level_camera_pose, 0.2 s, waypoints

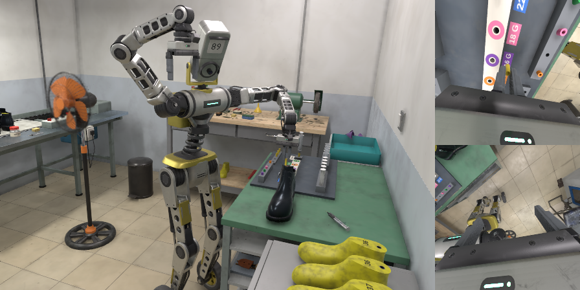R -121 108 1237, 0 100 0, -67 0 -74, 110. L 374 539 1626, 0 100 0, -94 0 35, 10. Base. Camera 624, 1 28 96, 100 -4 0
R470527559500600500433500426110 L594635656500600500406500535010 B500500500

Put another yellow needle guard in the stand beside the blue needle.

L596634644501600500406501535008
